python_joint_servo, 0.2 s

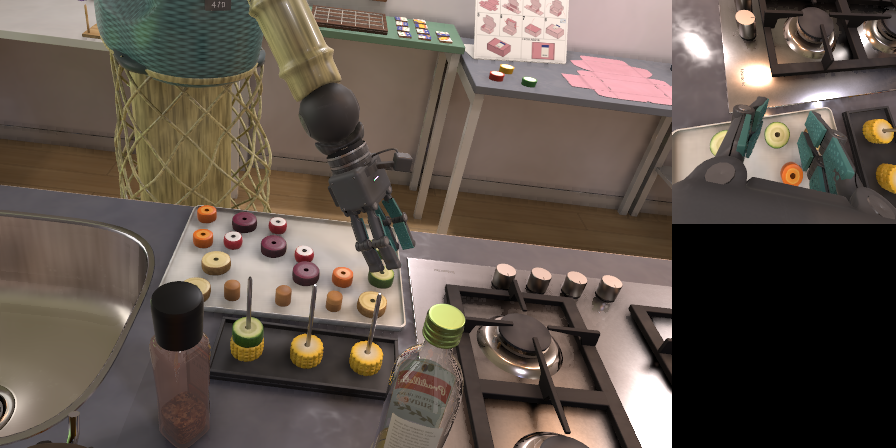R joints 123 -3 17 88 19 -5 134, 919 39 71, 46 33 -83, 58 -81 0, 51. Torso joints 718. Base. Camera 1476 -418 592, -70 44 -56, 46 88 11
arm.servo_j([2.146, -0.054, 0.305, 1.531, 0.337, -0.089, 2.342])
arm.gripper.move(0.051)
torso.move(0.718)
base.move(0.000, 0.000, 0.000)

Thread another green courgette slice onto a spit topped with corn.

arm.servo_j([2.135, -0.051, 0.309, 1.527, 0.336, -0.080, 2.336])
